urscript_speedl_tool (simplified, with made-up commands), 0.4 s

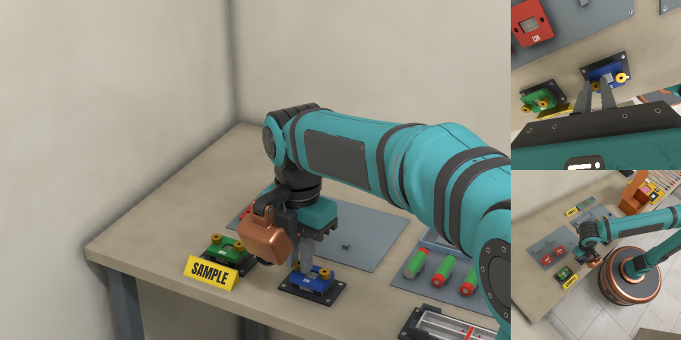R 36 762 989, 0 100 0, 78 0 -63, 17. Camera 806, -2 51 86, 100 4 0

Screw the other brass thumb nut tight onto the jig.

speedl(in_tool([0.000, 0.000, 0.000, 0.00, 0.00, 1.92]), a=5)
rq_move(235)
